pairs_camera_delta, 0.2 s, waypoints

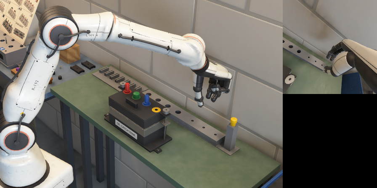R 237 17 1558, 1 83 55, 74 -38 56, 36, tips 21 38 177, 34 95 178, 9 95 178, -14 58 94, -30 55 84. Base. Camera 1059, 2 -84 -54

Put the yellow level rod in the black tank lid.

position x=+82 y=+23 z=-25 rotation rx=+1.3 ry=+0.4 rz=-0.1 grip=+1 thumb thumb_x=+0 thumb_y=-1 thumb_z=+0 index index_x=+0 index_y=+0 index_z=+0 ring ring_x=+0 ring_y=+0 ring_z=+0 little little_x=+0 little_y=+0 little_z=+0 | base forward=+0 left=+0 turn_left=+0.0
